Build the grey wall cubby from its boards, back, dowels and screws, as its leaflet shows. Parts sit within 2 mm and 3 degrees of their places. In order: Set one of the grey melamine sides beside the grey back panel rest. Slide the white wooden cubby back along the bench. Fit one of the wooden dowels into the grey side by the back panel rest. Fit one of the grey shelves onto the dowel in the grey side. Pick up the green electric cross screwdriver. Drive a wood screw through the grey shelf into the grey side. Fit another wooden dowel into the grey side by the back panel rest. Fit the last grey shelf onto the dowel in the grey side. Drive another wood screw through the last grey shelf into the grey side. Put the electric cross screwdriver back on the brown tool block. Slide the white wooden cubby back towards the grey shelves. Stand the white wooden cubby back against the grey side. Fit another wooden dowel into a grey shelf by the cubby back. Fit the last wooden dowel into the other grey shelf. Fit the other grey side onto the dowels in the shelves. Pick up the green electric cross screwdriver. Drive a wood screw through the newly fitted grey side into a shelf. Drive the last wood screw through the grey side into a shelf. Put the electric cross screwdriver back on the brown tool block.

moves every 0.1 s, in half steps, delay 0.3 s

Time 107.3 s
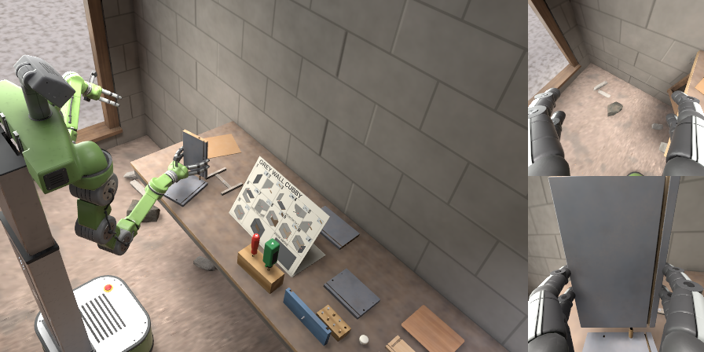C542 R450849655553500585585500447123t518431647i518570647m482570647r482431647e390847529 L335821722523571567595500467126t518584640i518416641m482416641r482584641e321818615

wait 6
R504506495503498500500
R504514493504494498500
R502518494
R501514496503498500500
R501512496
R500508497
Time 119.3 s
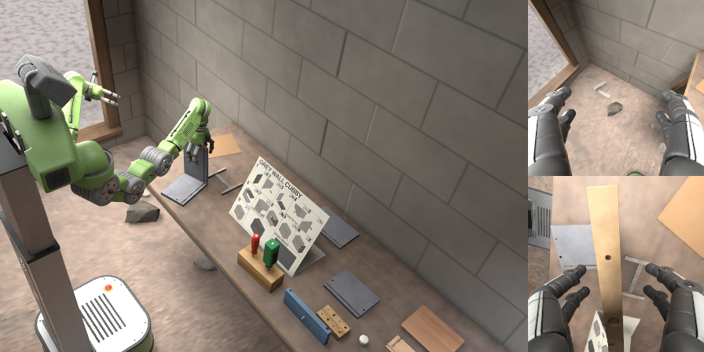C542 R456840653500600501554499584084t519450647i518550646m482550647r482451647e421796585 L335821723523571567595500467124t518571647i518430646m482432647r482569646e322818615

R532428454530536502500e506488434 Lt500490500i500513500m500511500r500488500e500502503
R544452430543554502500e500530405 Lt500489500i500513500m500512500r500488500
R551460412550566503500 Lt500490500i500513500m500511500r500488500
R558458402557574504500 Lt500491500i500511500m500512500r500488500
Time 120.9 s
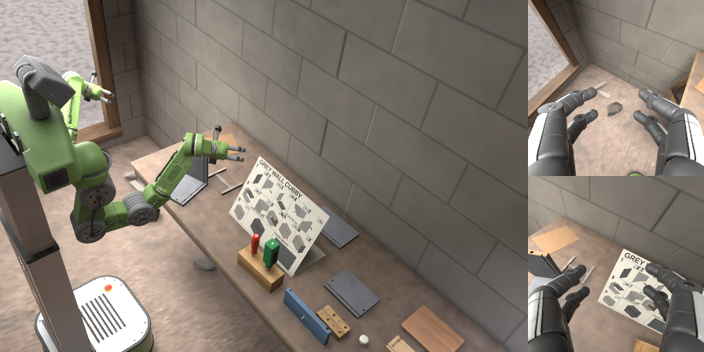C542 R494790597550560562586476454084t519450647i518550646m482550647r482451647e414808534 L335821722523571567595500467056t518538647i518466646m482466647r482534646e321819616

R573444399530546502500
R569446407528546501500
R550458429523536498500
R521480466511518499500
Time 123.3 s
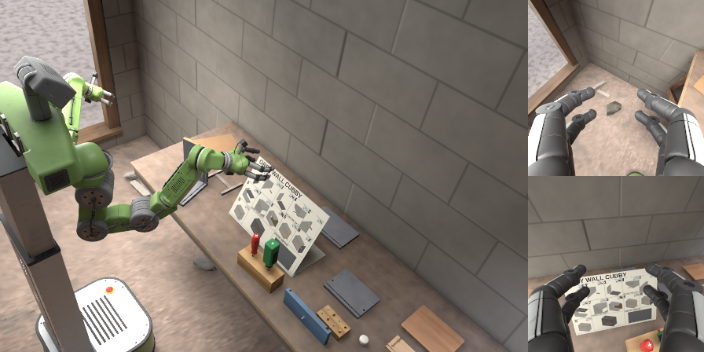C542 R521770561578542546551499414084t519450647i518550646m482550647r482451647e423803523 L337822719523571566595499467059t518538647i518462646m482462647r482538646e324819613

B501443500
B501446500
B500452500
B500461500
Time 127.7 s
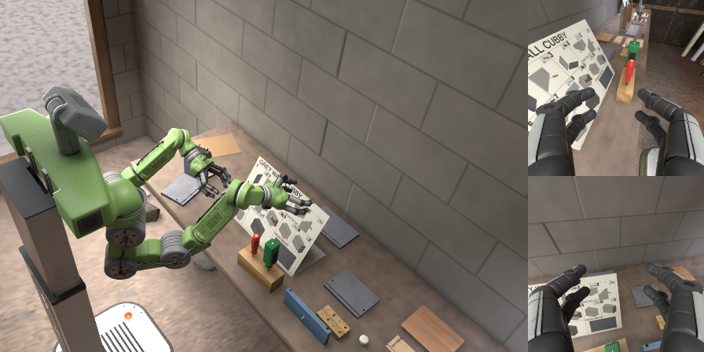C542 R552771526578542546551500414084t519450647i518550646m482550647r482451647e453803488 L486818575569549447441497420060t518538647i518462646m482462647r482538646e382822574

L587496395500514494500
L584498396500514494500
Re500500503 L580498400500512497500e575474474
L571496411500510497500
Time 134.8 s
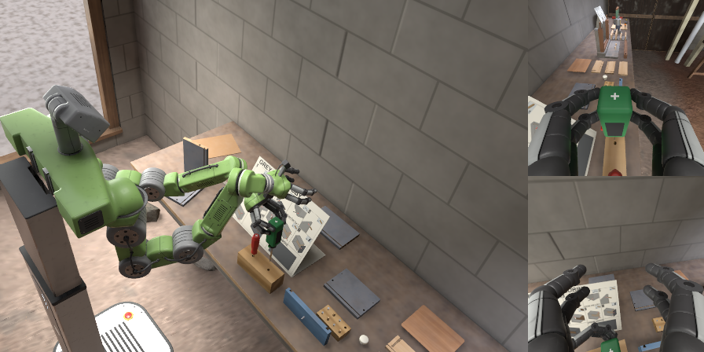C542 R552759526578542546551500414084t519450647i518550646m482550647r482451647e463797490 L535804520562546436428500430035t518524646i518473646m482473646r482524646e423800558

R495496503
R495496503 L494496500
hold
R494496500
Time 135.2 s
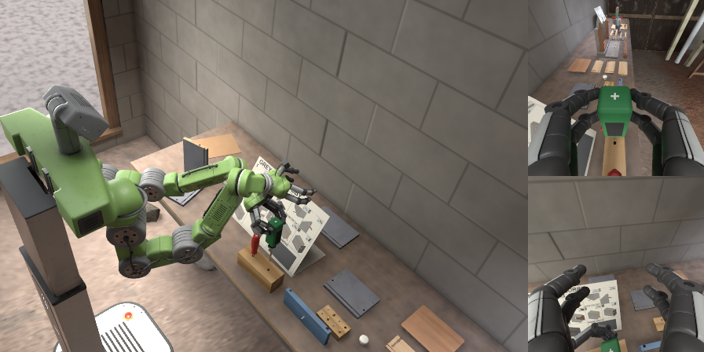C542 R552759526578542546551500414084t519450647i518550646m482550647r482451647e463797490 L535804520562546436428500430035t518524646i518473646m482473646r482524646e422800558

L496496499
hold
B499495500
B498486500
B496477500
B494468500
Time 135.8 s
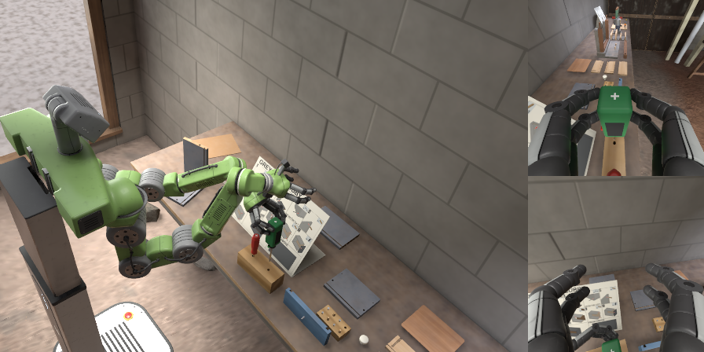C542 R552758526578542546551500414084t519450647i518550646m482550647r482451647e463797490 L535804520562546436428500431035t518524646i518473646m482473646r482524646e422800558

B492460500
B492454500
B491449499
B490446499
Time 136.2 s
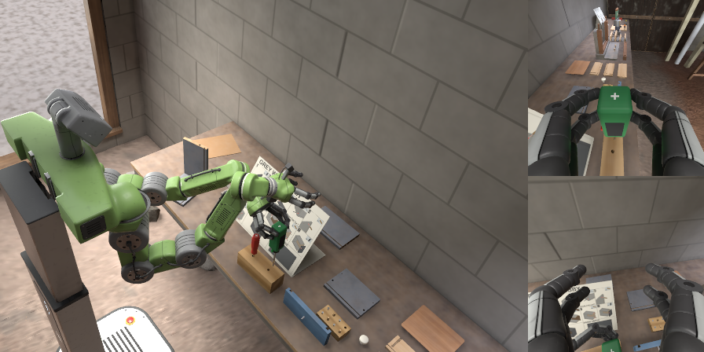C542 R556758519578542546551500414084t519450647i518550646m482550647r482451647e467797482 L539804513562545436428500431035t518524646i518473646m482473646r482524646e427800550

B490445500
B490446500
B491448500
B492452500
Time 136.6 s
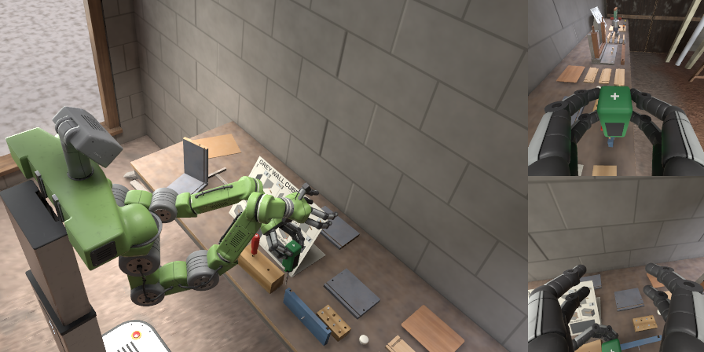C542 R568758499578542546551500414084t519450647i518550646m482550647r482451647e479797462 L551804492562546436428500431035t518524646i518473646m482473646r482524646e439800531

B492458500
B493464500
B495473500
B497482500
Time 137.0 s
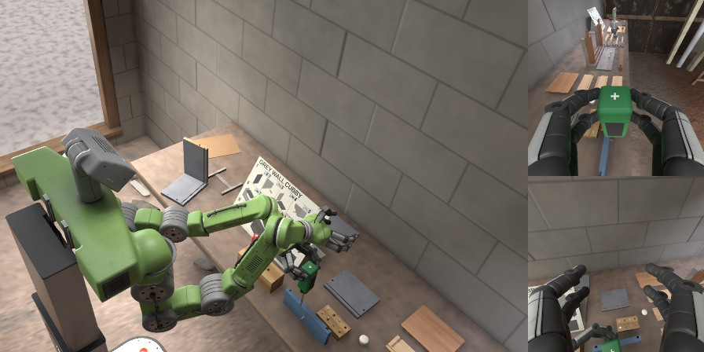C542 R580758478578542546551500414084t519450647i518550646m482550647r482451647e490797443 L563804472562546436428500431035t518524646i518473646m482473646r482524646e450801511

B498491500
hold
hold
hold
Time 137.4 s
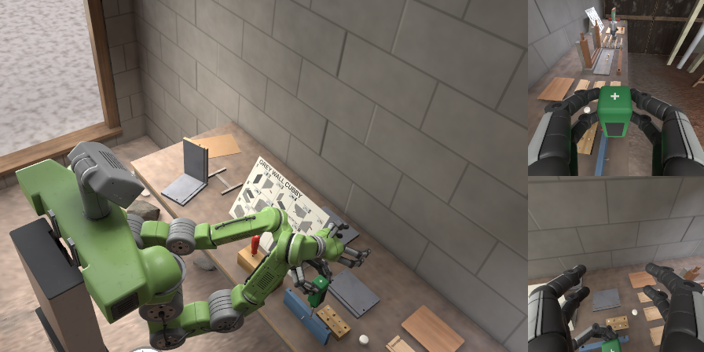C542 R587759467578542546551500414084t519450647i518550646m482550647r482451647e497797432 L569804461562546436428500431035t518524646i518473646m482473646r482524646e456801500

hold
hold
L501488535500464487500
L507480572498434475500
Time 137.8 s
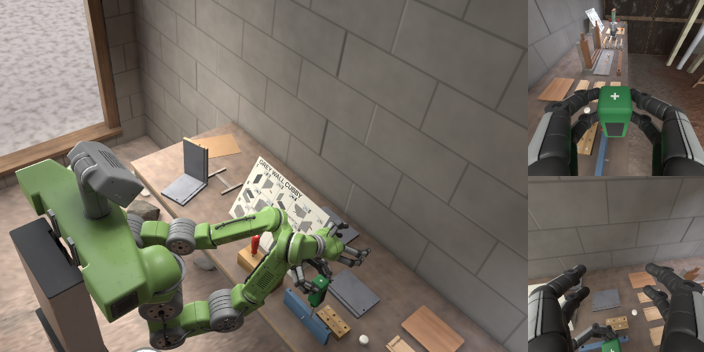C542 R586758468578542546551500414084t519450647i518550646m482550647r482451647e497797431 L569804462562545436428500431035t518524646i518473646m482473646r482524646e457801500

L526498565498446472500
L556528542498468480500
L570576538498478509500
R503502500 L563600540495480530500
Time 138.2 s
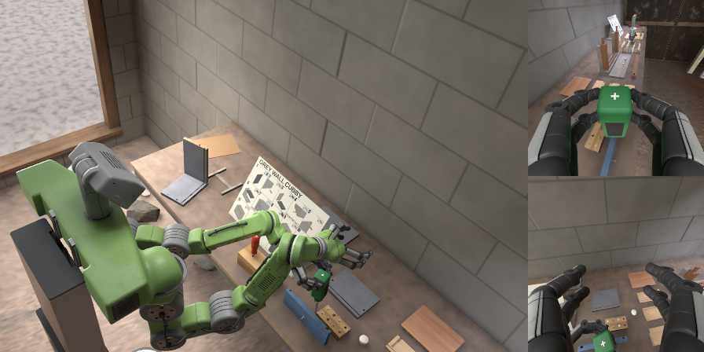C542 R587759467578542546551500414084t519450647i518550646m482550647r482451647e497797431 L571803469579539453447505415035t518524646i518473646m482473646r482524646e450808498

L535570530496486526500
L505522512
Lt500463480
hold
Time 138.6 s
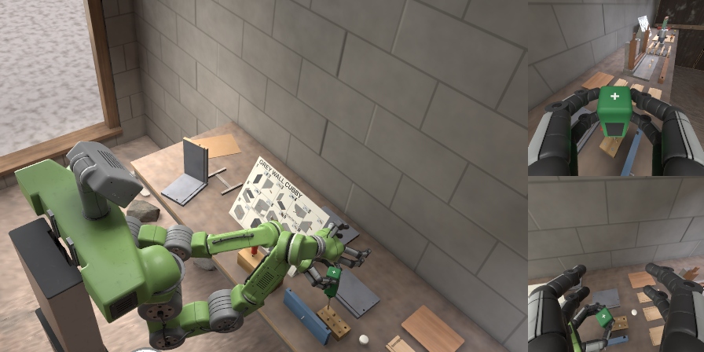C542 R587758467578542546551500414084t519450647i518550646m482550647r482451647e497797431 L585817479585542468464502407035t518524646i518473646m482473646r482524646e456806498

hold
hold
hold
hold
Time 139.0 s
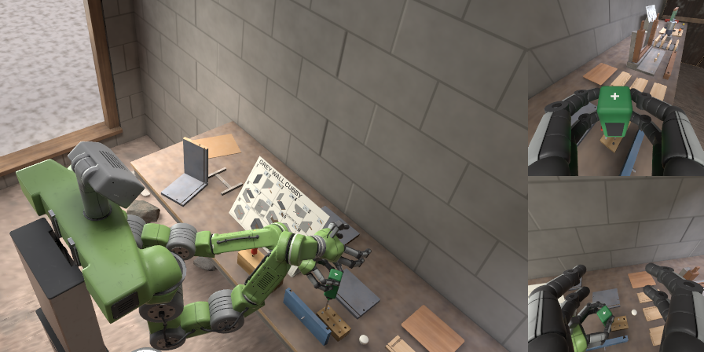C542 R586758467578542546551500414084t519450647i518550646m482550647r482451647e497797431 L586820480584545470466500406035t518524646i518473646m482473646r482524646e457805498

L497498500
L497496503500500500500
hold
hold
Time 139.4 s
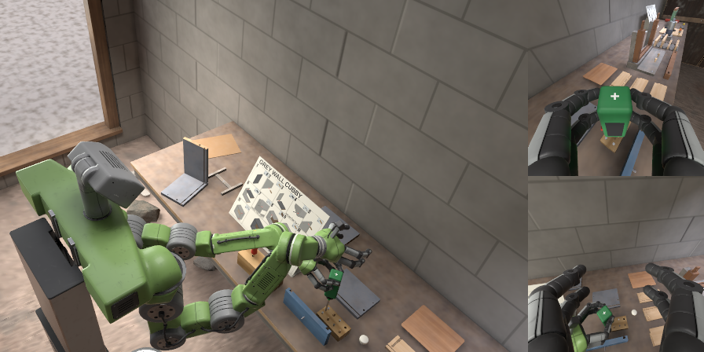C542 R587758467578542546551500414084t519450647i518550646m482550647r482451647e497797431 L586820480584545470466500406035t518524646i518473646m482473646r482524646e457805498

hold
hold
L496496499
hold
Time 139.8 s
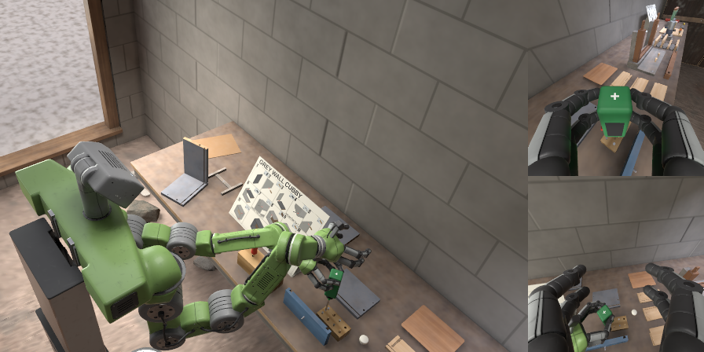C542 R586758467578542546551500414084t519450647i518550646m482550647r482451647e497797431 L586820480584545470466500406035t518524646i518473646m482473646r482524646e457804498

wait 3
L493504502502500501500
L489512504
L489514504502502501500
L489512504502502501500
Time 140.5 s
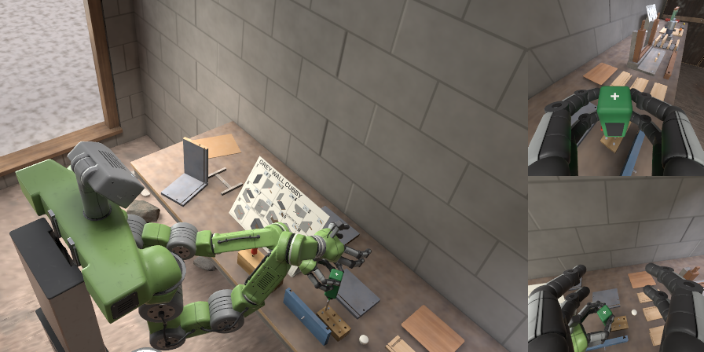C542 R586758467578542546551500414084t519450647i518550646m482550647r482451647e497797431 L586820480584546470466500406035t518524646i518473646m482473646r482524646e457804498

hold
hold
L497496500
hold
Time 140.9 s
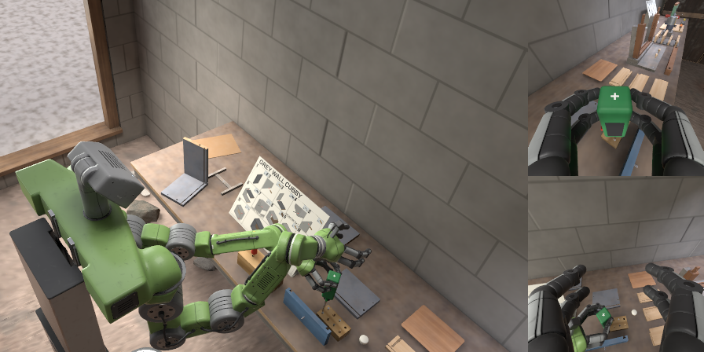C542 R586758468578542546551500414084t519450647i518550646m482550647r482451647e497797431 L585824481583547470465501406035t518524646i518473646m482473646r482524646e456806499

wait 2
L494496500
hold
L496498502
hold
L496502502
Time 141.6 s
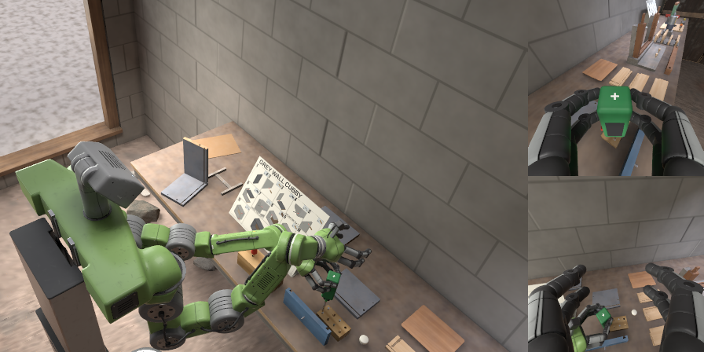C542 R586758467578542546551500414084t519450647i518550646m482550647r482451647e497797431 L585824481583547470465501406035t518524646i518473646m482473646r482524646e456806499

L497506500
L497508500
L497512500
L497512500
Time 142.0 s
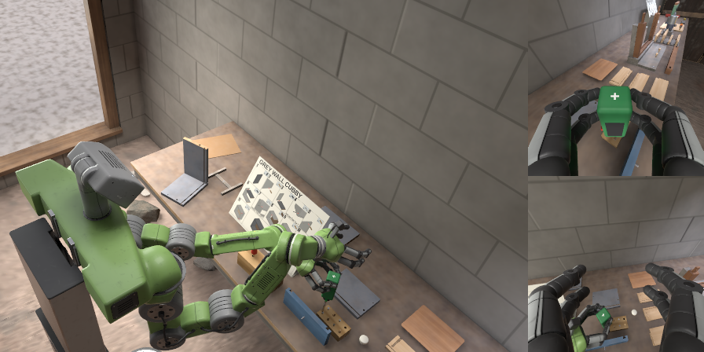C542 R586758467578542546551500414084t519450647i518550646m482550647r482451647e497797431 L585825481583547470465501406035t518524646i518473646m482473646r482524646e456806499

hold
hold
hold
hold
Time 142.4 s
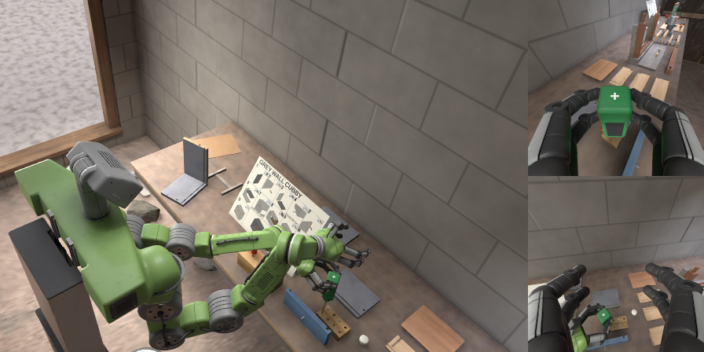C542 R586758467578542546551500414084t519450647i518550646m482550647r482451647e497797431 L585825481583547470466501406035t519523646i518473646m482473646r482524645e456807499

Lt500464481i500551469r500452469
hold
hold
hold
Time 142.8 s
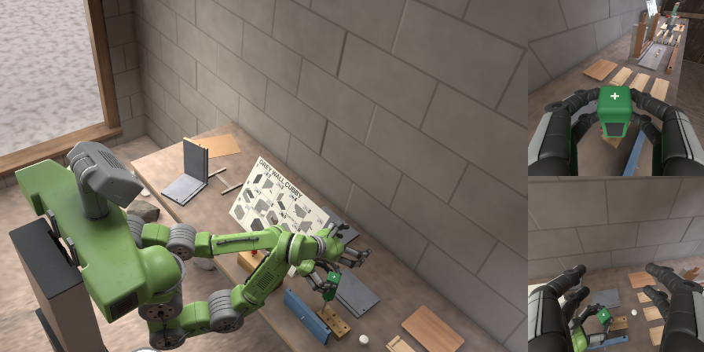C542 R586758467578542546551500414084t519450647i518550646m482550647r482451647e497797431 L585825481583547470466501406035t519524646i518473646m482473646r482524645e456807499

hold
hold
hold
hold
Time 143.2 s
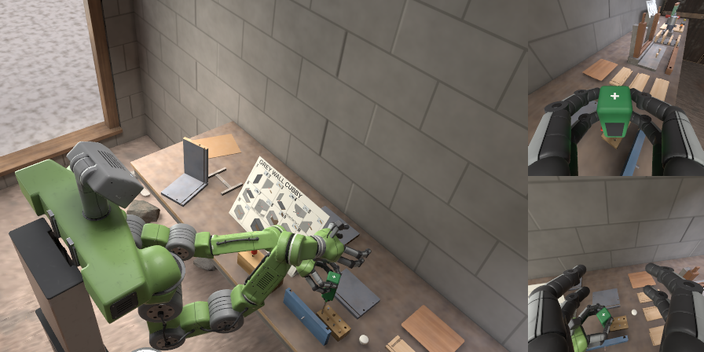C542 R586758467578542546551500414084t519450647i518550646m482550647r482451647e497797431 L585825481583547470466501406035t519524646i518473646m482473646r482524645e456807499

hold
hold
L496486499
L494464500
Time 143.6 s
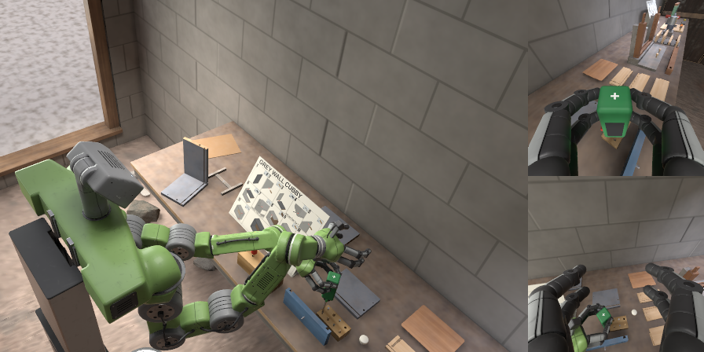C542 R586758467578542546551500414084t519450647i518550646m482550647r482451647e497797431 L585825481583546470466501406035t519524646i518473646m482473646r482524645e456807499

L497442500
L494438500
L493440499
L494446500
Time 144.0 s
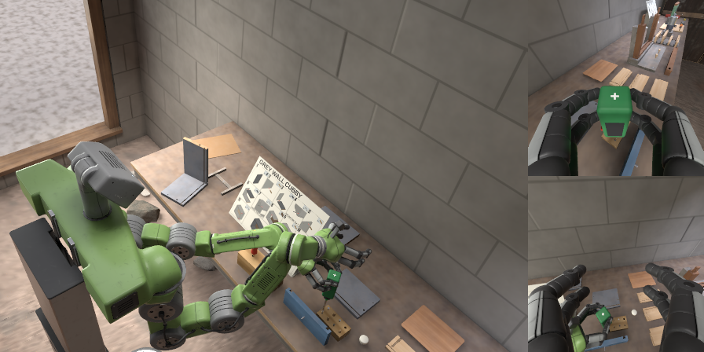C542 R587758468578542546551500414084t519450647i518550646m482550647r482451647e497797431 L585821481583547470466501406035t519524646i518473646m482473646r482524645e457805499

L496466502
L497486500
hold
hold
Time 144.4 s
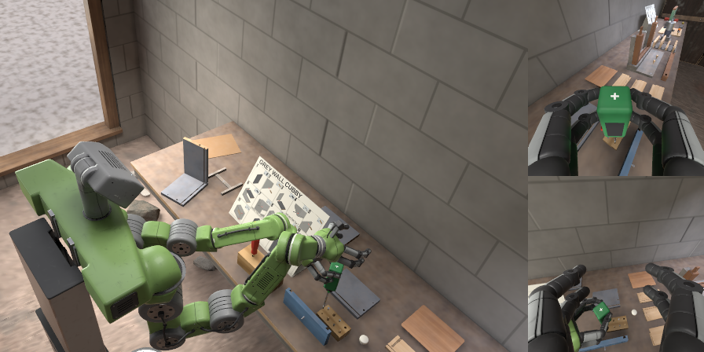C542 R586758467578542546551500414084t519450647i518550646m482550647r482451647e497797431 L585810481583547470465501406035t519524646i518473646m482473646r482524645e458801499

L494496500
hold
hold
hold
L494496500
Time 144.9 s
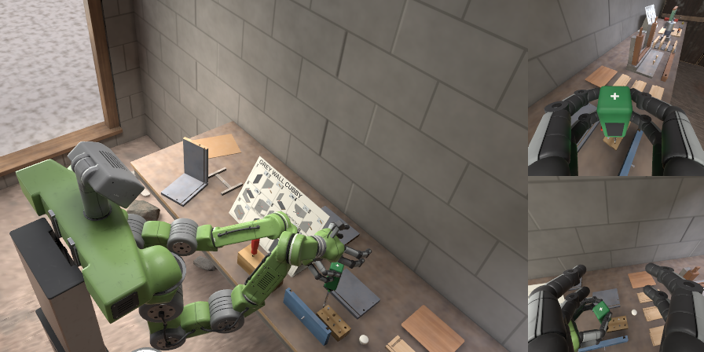C542 R586758467578542546551500414084t519450647i518550646m482550647r482451647e497797431 L585809481583547470465501406035t519524646i518473646m482473646r482524645e458800499

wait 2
Rt500504500i500497500m500497500r500503500 L467476535503490503500
Rt500509500i500491500m500492500r500508500 L438454573505480504500
Rt500512500i500488500m500488500r500512500 L422444594505478504500
Ri500488500m500488500r500512500 L419444602503478505500e462512526
Rt500506500i500488500m500488500r500512500 L418444606505480504500
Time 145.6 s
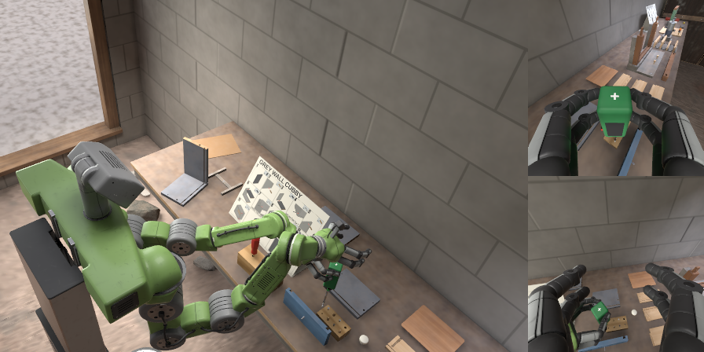C542 R587758467578542546551500414083t519451647i518550646m482550647r482451647e497797431 L583808484583548473468501405035t519524646i518473646m482473646r482524645e456801499

Rt500508500i500488500m500488500r500512500 L418446609503482503500
Rt500505500i500498500m500497500r500501500 L418450609503484503500
Rt500512498i500486497m500485497r500515497 L416454607503488503500
Rt500503500i500498500m500498500r500502500 L416460605502492501500
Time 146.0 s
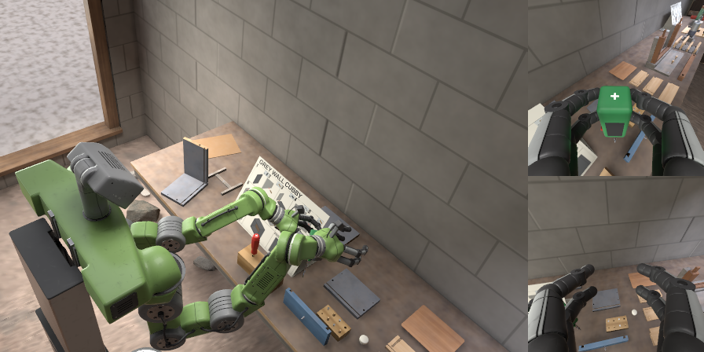C542 R586758468578542546551500414057t519463647i518536647m482536647r482464647e497797431 L566796506585551488484504401035t519524646i518473646m482473646r482524645e446804505

Rt500505499i500494499m500494499r500506499 L419466602500494500500
Rt500518494i500476492m500476492r500523492 L421472596500494500500
Rt500501500i500501501m500501501r500499501 L422478591497496500500
Rm500506502 L422484586497496500500
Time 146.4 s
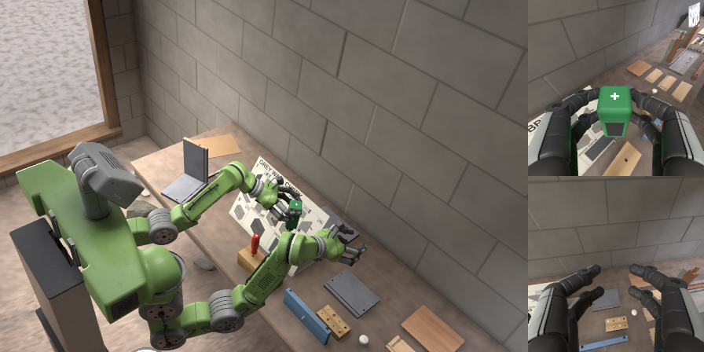C542 R586758467578542546551500414036t519473646i518525645m482525645r482475645e497797431 L548787529586551496493505400035t519524646i518473646m482473646r482524645e437804513

L421490583499494502500
L421494577497492503500
L419498573495488506500
L418502569495484509500
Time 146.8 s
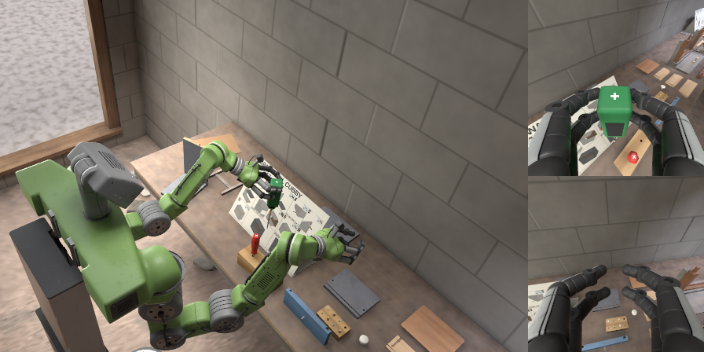C542 R586758468578542546551500414027t519477646i518520645m482520645r482480645e497797431 L532782549586551498496503400035t519524646i518473646m482473646r482524645e429803521

L417506566495480509500
L416508562495476512500
L413510559495470515500
L412512557495464515500
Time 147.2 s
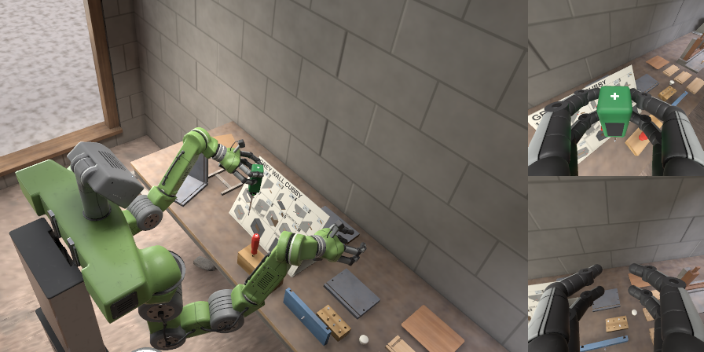C542 R586758468578542546551500414037t519474646i518526647m482526647r482474647e497797431 L515782565584554504505500400035t519524646i518473646m482473646r482524645e421802526

L412512554496462517500
L413512549496458520500
L420512545497458519500
L448506527500472513500
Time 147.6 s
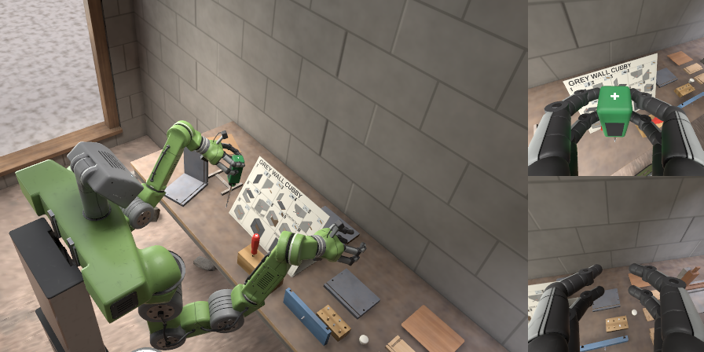C542 R586758468578542546551500414037t519474646i518527647m482526647r482474647e497797431 L497785579577561520527498404035t519524646i518473646m482473646r482524645e413802525

L479500509
hold
L497498497499500502500
L497498497
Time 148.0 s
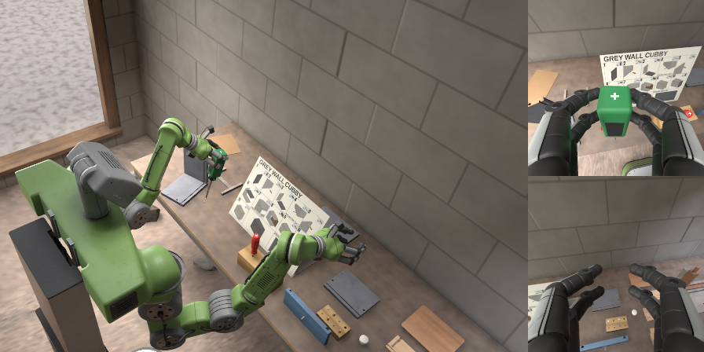C542 R586758468578542546551500414037t519474646i518527647m482526647r482474647e497797431 L481788588562570537551500414035t519524646i518473646m482473646r482524645e411802525

Lt500464482i501551468
hold
hold
Le522530529
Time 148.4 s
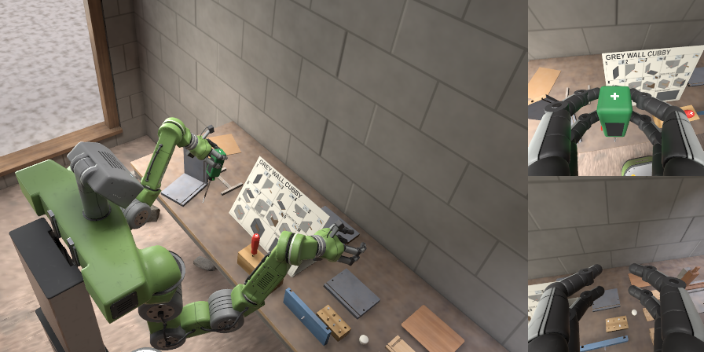C542 R586758468578542546551500414037t519474646i518527647m482526647r482474647e497797431 L481788588561571537552500414035t519524646i518473646m482473646r482524645e411802526

R498500499 L498498496
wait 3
B500501500
B500505500
B501511500
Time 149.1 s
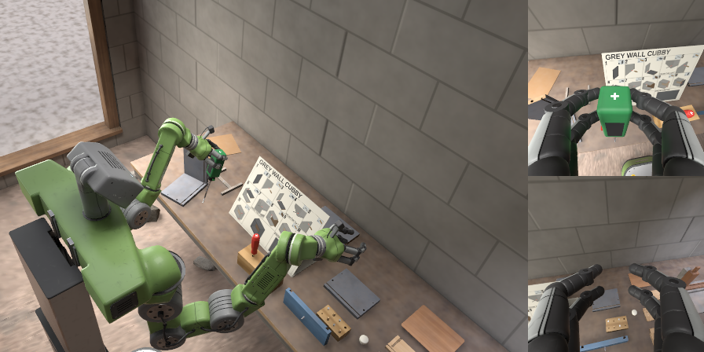C542 R586758468578542546551500414037t519474646i518527647m482526647r482474647e497797431 L481788588561571537552500414035t519524646i518473646m482473646r482524645e411802525

B501517500
B502523500
B502528500
B502533500
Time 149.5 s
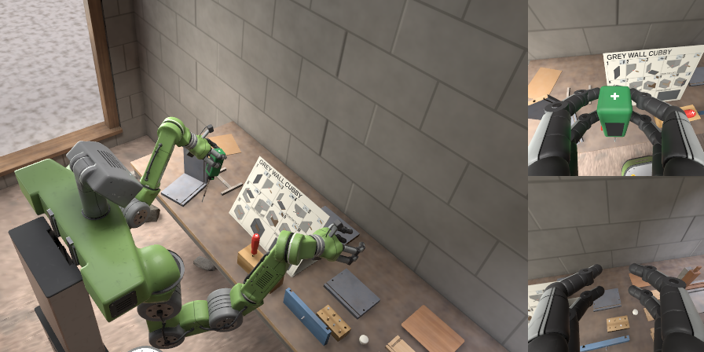C542 R585759469578542546551500414037t519474646i518527647m482526647r482474647e496797433 L479788590560571537552501414035t519524646i518473646m482473646r482524645e410802527

B503538501
B503543501
B503547500
B504552500
